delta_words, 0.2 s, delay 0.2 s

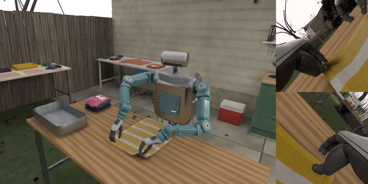R -131 724 1043, 0 100 0, -60 0 -80, 39, tips 15 20 124, 21 74 125, 4 74 125. L 46 736 908, -39 91 -16, 84 43 34, 0, tips 16 -41 123, 22 -56 125, 4 -55 124. Base. Camera 1576, 1 34 94, 100 -2 0

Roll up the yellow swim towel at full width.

R left 1 down 8 tipaway 1 open 1t500499500i500500500m500501500 L right 0t500489496i499510496m500504498 B500500500
